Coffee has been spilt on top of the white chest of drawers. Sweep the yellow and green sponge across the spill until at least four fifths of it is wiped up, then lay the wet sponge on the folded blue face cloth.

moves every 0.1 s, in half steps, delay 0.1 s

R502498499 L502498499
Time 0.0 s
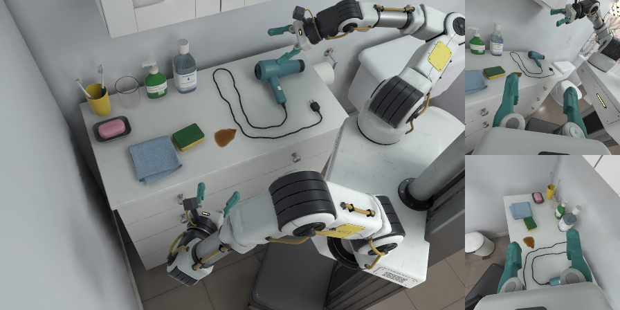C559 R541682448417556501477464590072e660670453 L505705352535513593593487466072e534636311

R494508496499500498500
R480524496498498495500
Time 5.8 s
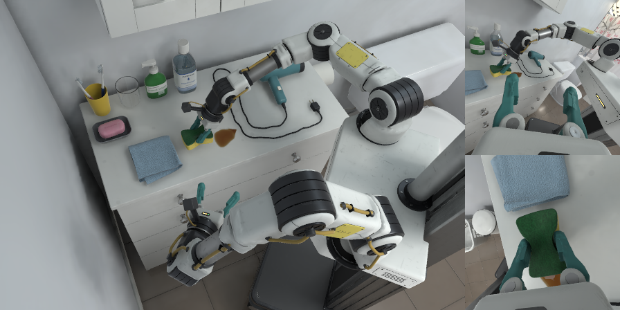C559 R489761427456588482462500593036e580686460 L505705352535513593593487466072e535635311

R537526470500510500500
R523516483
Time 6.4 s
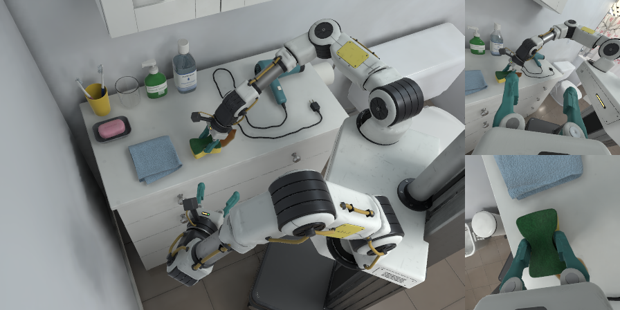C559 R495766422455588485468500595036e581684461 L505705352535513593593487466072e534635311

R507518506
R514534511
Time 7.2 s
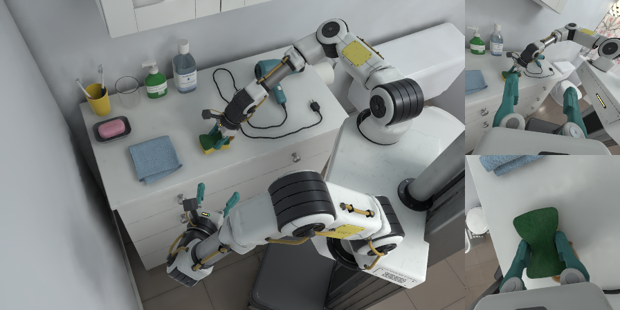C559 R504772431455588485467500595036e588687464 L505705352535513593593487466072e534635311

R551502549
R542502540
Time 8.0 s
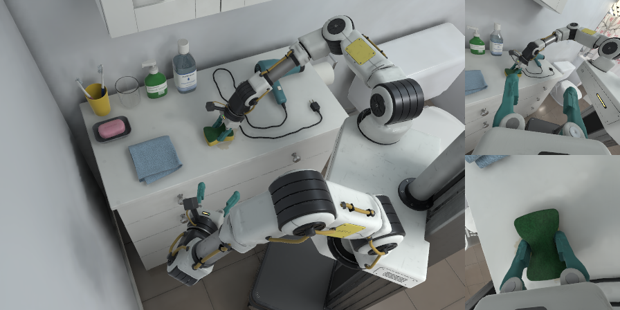C559 R504772437455588485467500595036e592685466 L505705352535513593593487466072e534635311

R467464485
R472446487
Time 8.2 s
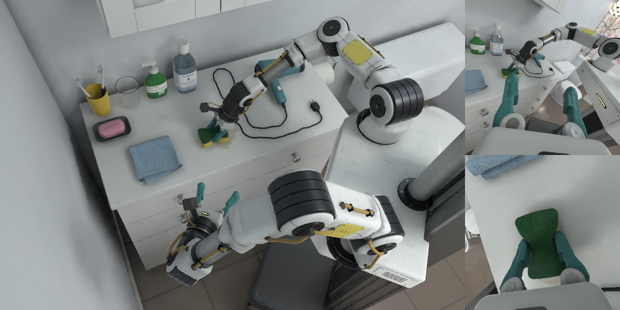C559 R500771435455588485467500595036e589686465 L505705352535513593593487467072e534635311

R477442488
R485452491
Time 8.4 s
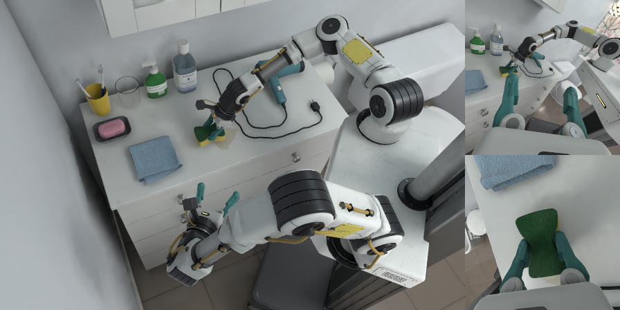C559 R497765434455588485467500595036e587683464 L505705352535513593593487467072e534635311

R491472495
R497488497
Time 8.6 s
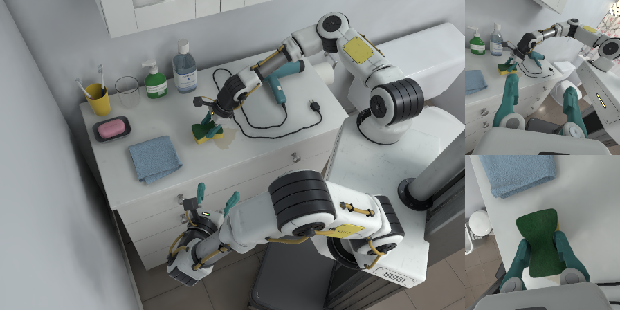C559 R496761434455588485467500595036e586681464 L505705352535513593593487466072e534635311

hold
hold
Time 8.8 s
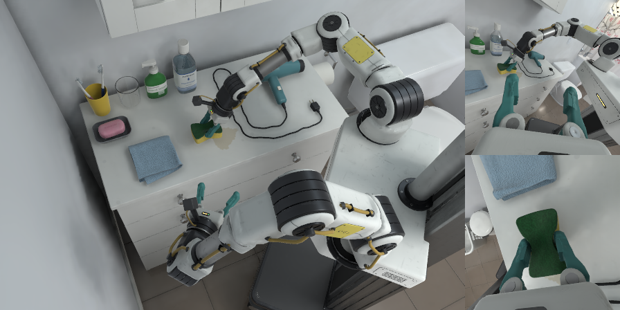C559 R495760433455588485467500595036e586680463 L505705352535513593593487466072e534635311

hold
R485496491500506500500e486512493
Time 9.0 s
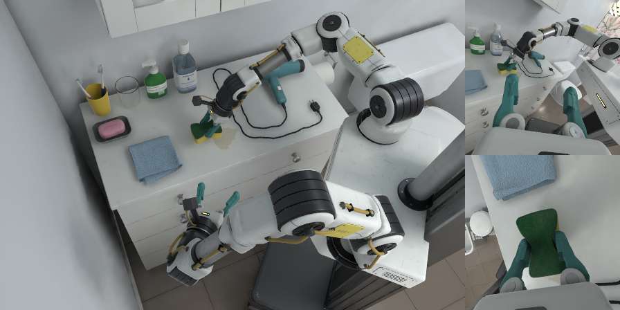C559 R495760433455588485467500595036e586680463 L505705352535513593593487466072e534635311

R462496480500512500500e465512481
R433494465500520500500
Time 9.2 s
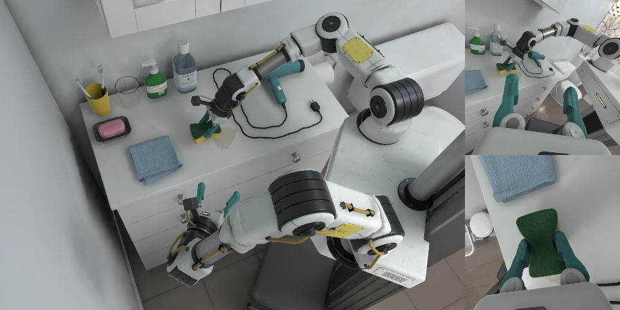C559 R493760433455588486470500595036e585681463 L505705352535513593593487467072e534635311

R413490454500524500500
R401488447500528500500
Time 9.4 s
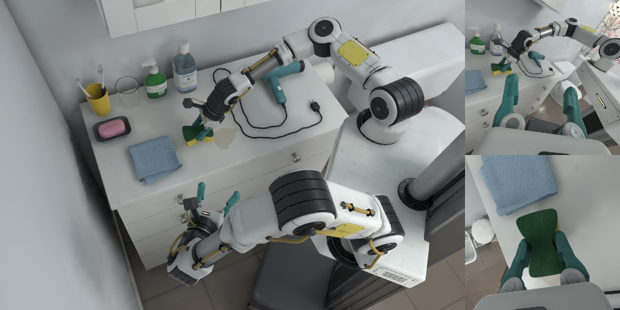C559 R486760429454588489476500597036e580682460 L505705352535513593593487467072e534635311

R397490444501530502500
R397490444501530502500
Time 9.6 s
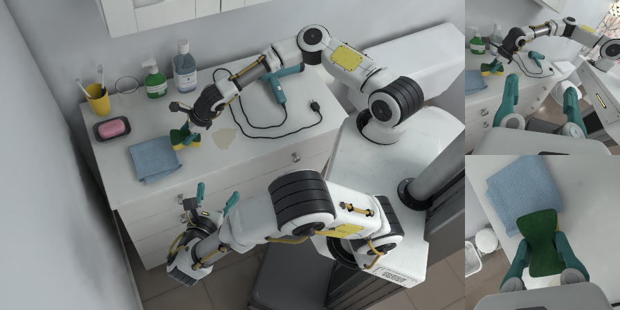C559 R476759424454589493486501599036e571683453 L505705352535513593593487467072e534635311

R401492447501530502500
R421506457501524502500
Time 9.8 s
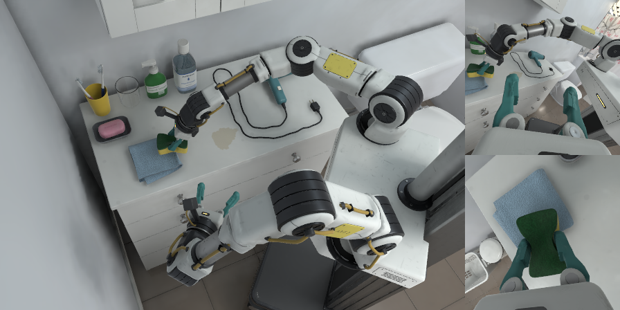C559 R465759418454589497496501600036e563686444 L505705352535513593593487467072e534635311

R447524471502518504500
R471536485502510504500
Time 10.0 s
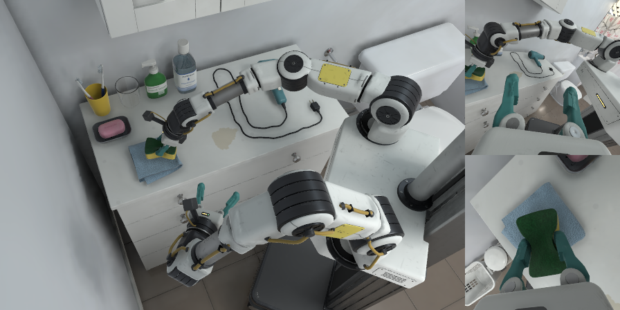C559 R458760414454589501503501600036e556689433 L505705352535513593593487467072e534635311

R489536494502504504536
R500524500
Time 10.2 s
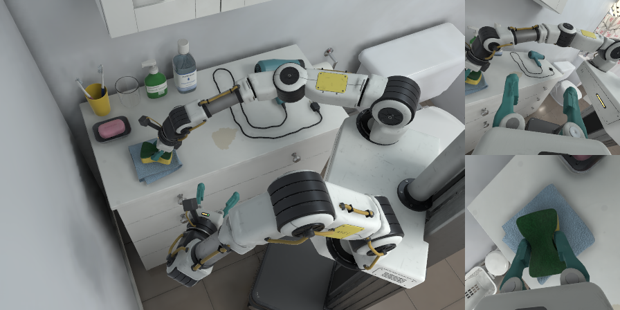C559 R455764413453588503506500600036e554693426 L505705352535513593593487467072e534635311

R503508501
hold
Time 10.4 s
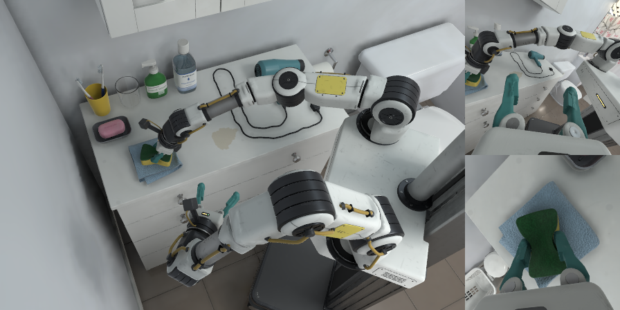C559 R455766413453588503506500600043e553695424 L505705352535513593593487467072e534635311

R503498501500500500500
hold
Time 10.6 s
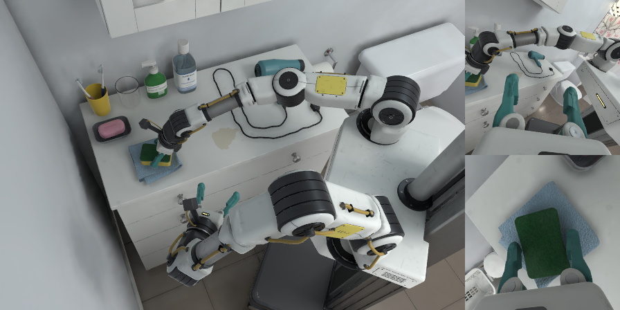C559 R455766413453588503506500600072e553695424 L505705352535513593593487466072e534635311

hold
hold
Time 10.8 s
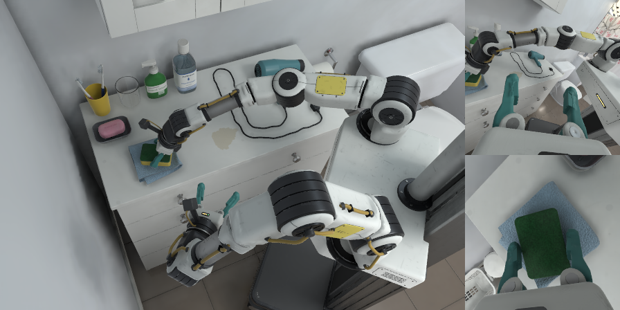C559 R455766413453588503506500600072e553695424 L505705352535513593593487466072e534635311

R506478499
R509458500
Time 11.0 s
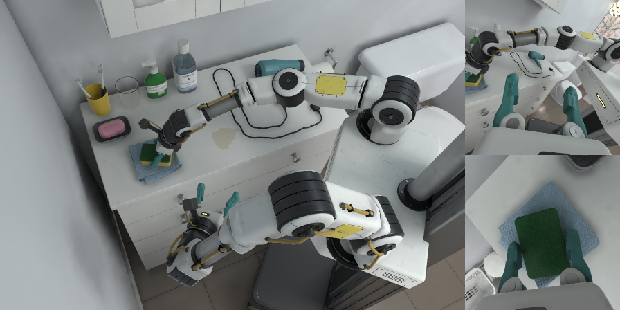C559 R455766413453588503506500600072e553695424 L505705352535513593593487466072e534635311

R516434501
R526422499
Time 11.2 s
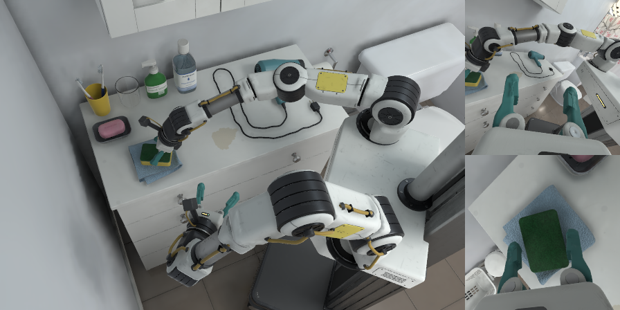C559 R456761413453588503506500600072e554692426 L505705352535513593593487466072e534635311

R539414498
R552418498
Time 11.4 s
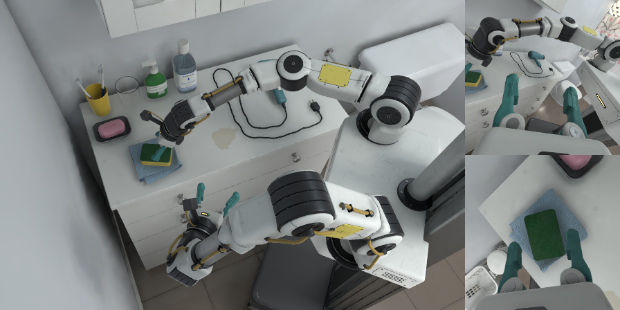C559 R458753413452588503506500600072e555687431 L505705352535513593593487466072e534635311

R552432498
R541454499
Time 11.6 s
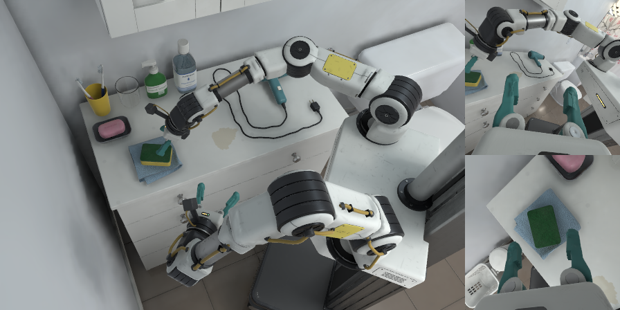C559 R463746412452588503506500600072e558680437 L505705352535513593593487466072e534635311

R524474500
hold
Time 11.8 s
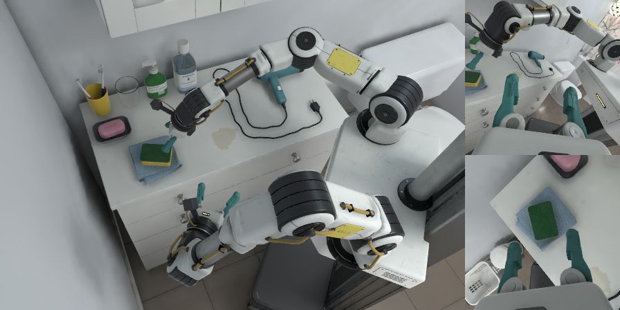C559 R467742412452588503506500600072e561675441 L505705352535513593593487466072e534635311

hold
hold
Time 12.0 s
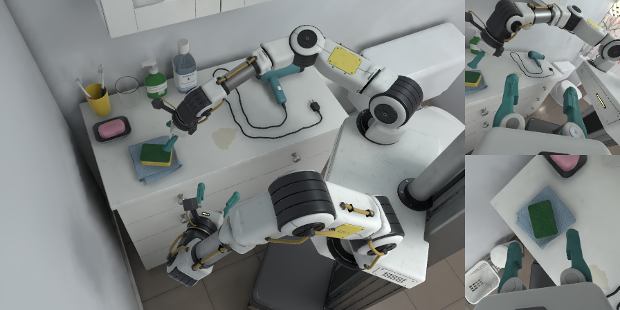C559 R467741412453588503506500600072e561674441 L505705352535513593593487466072e534635311

hold
hold
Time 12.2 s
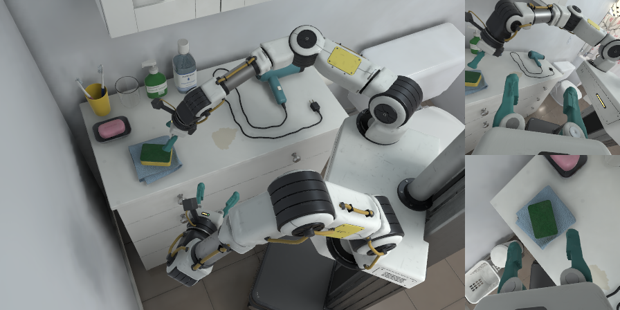C559 R467741412453588503506500600072e561674441 L505705352535513593593487466072e534635311

hold
hold
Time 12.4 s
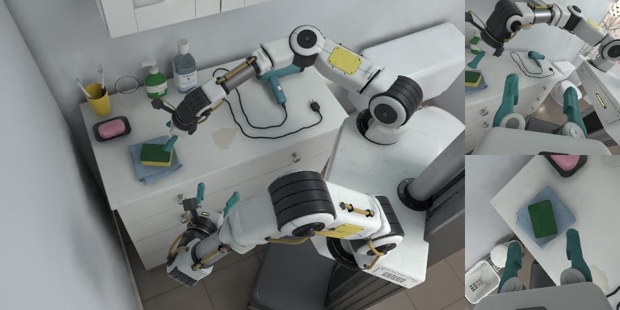C559 R467741412453588503506500600072e561674441 L505705352535513593593487466072e534635311

hold
hold
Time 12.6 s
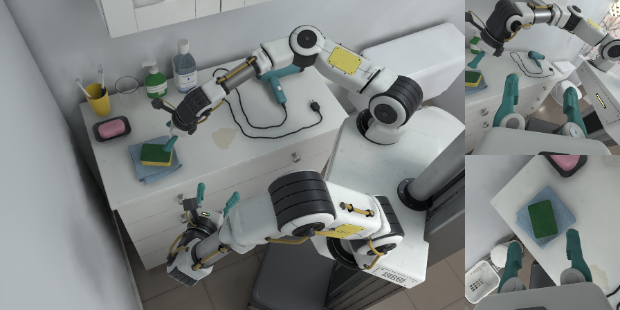C559 R467741412453588503506500600072e561674441 L505705352535513593593487466072e534635311

hold
hold
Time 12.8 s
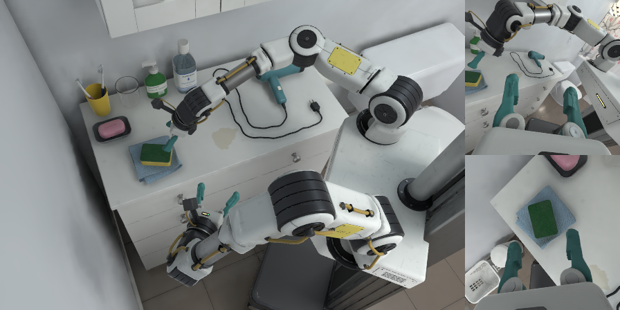C559 R467741412453588503506500600072e561674441 L505705352535513593593487466072e534635311

hold
hold
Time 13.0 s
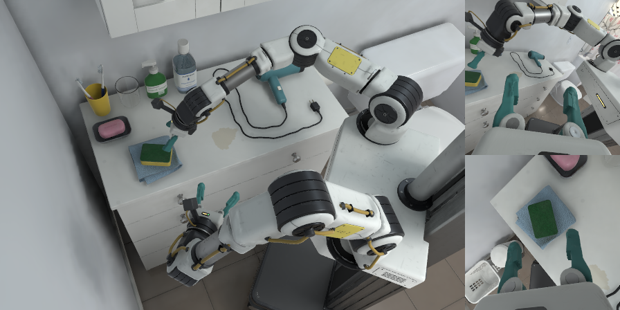C559 R467741412453588503506500600072e561674441 L505705352535513593593487466072e534635311

hold
hold
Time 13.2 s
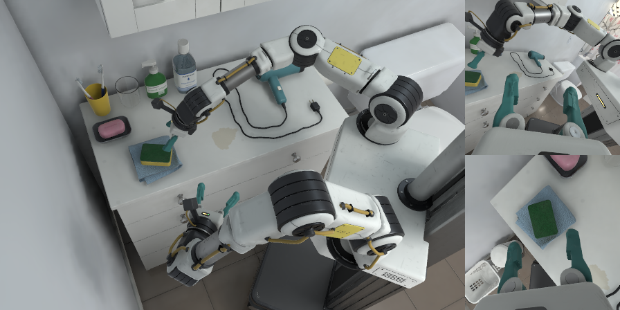C559 R467741412453588503506500600072e561674441 L505705352535513593593487466072e534635311

hold
hold
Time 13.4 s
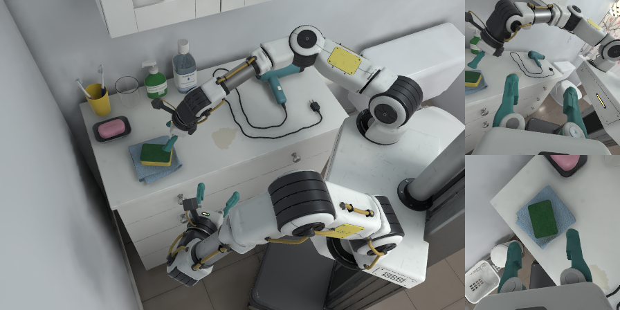C559 R467741412453588503506500600072e561674441 L505705352535513593593487466072e534635311

done
